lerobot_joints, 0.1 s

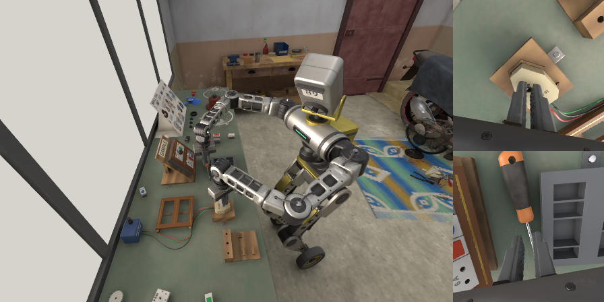R joints 97 41 -102 85 -84 83 -41, 509 -224 64, 0 0 -100, -99 11 0, 13. L joints 79 18 -73 77 -103 100 165, 509 69 73, 0 0 -100, 95 32 0, 7. Torso joints 329. Base. Camera 652 597 808, -23 -74 -63, -94 34 -5
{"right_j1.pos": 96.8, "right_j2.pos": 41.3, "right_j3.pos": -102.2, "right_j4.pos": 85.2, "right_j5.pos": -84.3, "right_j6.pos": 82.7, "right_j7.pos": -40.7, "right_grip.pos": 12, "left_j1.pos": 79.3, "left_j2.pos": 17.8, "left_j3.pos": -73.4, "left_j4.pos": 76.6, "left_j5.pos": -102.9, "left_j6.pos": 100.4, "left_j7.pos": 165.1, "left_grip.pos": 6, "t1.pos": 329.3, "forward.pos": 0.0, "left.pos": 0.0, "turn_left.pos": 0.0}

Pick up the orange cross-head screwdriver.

{"right_j1.pos": 96.8, "right_j2.pos": 41.3, "right_j3.pos": -102.2, "right_j4.pos": 85.2, "right_j5.pos": -84.3, "right_j6.pos": 82.7, "right_j7.pos": -40.7, "right_grip.pos": 12, "left_j1.pos": 78.8, "left_j2.pos": 17.8, "left_j3.pos": -73.7, "left_j4.pos": 76.6, "left_j5.pos": -103.3, "left_j6.pos": 99.8, "left_j7.pos": 165.0, "left_grip.pos": 0, "t1.pos": 329.3, "forward.pos": 0.0, "left.pos": 0.0, "turn_left.pos": 0.0}
